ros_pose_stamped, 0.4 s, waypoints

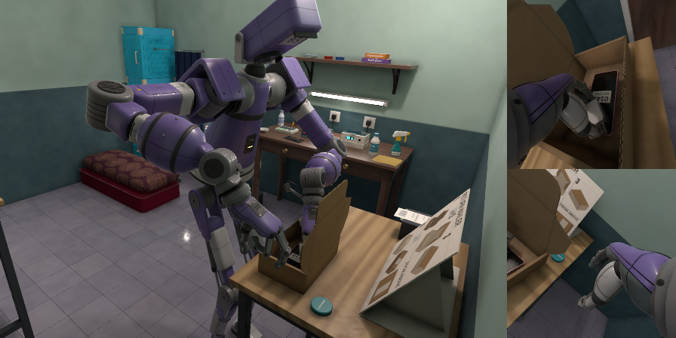R 408 -378 991, 0 -1 -100, 97 25 0, 68, tips 15 5 125, 24 88 126, 6 88 125, -10 40 66. L 362 -84 829, -3 4 -100, -62 78 5, 56, tips 15 -11 124, 24 -82 125, 6 -82 125, -10 -41 65. Base. Camera 750 -846 1429, -58 72 -38, 76 64 5
right_pose: {position: {x: 0.4078, y: -0.3781, z: 0.9906}, orientation: {x: 0.611, y: 0.791, z: -0.003, w: 0.002}}
right_gripper: {position: 0.0678}
right_thumb: {thumb_x: 0.0152, thumb_y: 0.0053, thumb_z: 0.1247}
right_index: {index_x: 0.0237, index_y: 0.0882, index_z: 0.1256}
right_middle: {middle_x: 0.0062, middle_y: 0.0880, middle_z: 0.1254}
right_ring: {ring_x: -0.0100, ring_y: 0.0402, ring_z: 0.0659}
left_pose: {position: {x: 0.3617, y: -0.0842, z: 0.8291}, orientation: {x: 0.331, y: -0.943, z: -0.022, w: 0.008}}
left_gripper: {position: 0.0561}
left_thumb: {thumb_x: 0.0149, thumb_y: -0.0108, thumb_z: 0.1245}
left_index: {index_x: 0.0238, index_y: -0.0821, index_z: 0.1254}
left_middle: {middle_x: 0.0065, middle_y: -0.0818, middle_z: 0.1250}
left_ring: {ring_x: -0.0100, ring_y: -0.0405, ring_z: 0.0650}
base: {forward: 0.0000, left: 0.0000, turn_left: 0.000}

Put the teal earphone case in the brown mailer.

right_pose: {position: {x: 0.4342, y: -0.3526, z: 0.9641}, orientation: {x: 0.517, y: 0.856, z: -0.001, w: -0.004}}
right_gripper: {position: 0.0682}
right_thumb: {thumb_x: 0.0153, thumb_y: 0.0050, thumb_z: 0.1247}
right_index: {index_x: 0.0237, index_y: 0.0883, index_z: 0.1256}
right_middle: {middle_x: 0.0061, middle_y: 0.0881, middle_z: 0.1253}
right_ring: {ring_x: -0.0100, ring_y: 0.0395, ring_z: 0.0658}
left_pose: {position: {x: 0.3617, y: -0.0711, z: 0.8840}, orientation: {x: 0.334, y: -0.942, z: -0.023, w: 0.012}}
left_gripper: {position: 0.0564}
left_thumb: {thumb_x: 0.0150, thumb_y: -0.0105, thumb_z: 0.1245}
left_index: {index_x: 0.0237, index_y: -0.0823, index_z: 0.1254}
left_middle: {middle_x: 0.0064, middle_y: -0.0822, middle_z: 0.1251}
left_ring: {ring_x: -0.0100, ring_y: -0.0401, ring_z: 0.0646}
base: {forward: 0.0001, left: -0.0001, turn_left: 0.000}
